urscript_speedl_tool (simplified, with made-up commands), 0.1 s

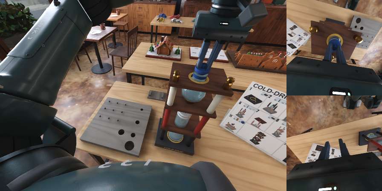R 454 258 22, -1 100 0, -97 -1 26, 30. L 177 170 305, 0 100 1, -96 0 27, 14. Base. Head 27 45. Camera 1359, 0 70 71, 100 0 0

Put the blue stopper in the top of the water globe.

right: speedl(in_tool([0.000, 0.000, 0.000, 0.00, 0.00, 0.00]), a=5)
right: rq_move(186)
left: speedl(in_tool([-0.003, 0.000, 0.056, 0.00, 0.00, 0.00]), a=5)
left: rq_move(231)
set_base([0.000, 0.000, 0.00])
set_head([0.00, 0.00])
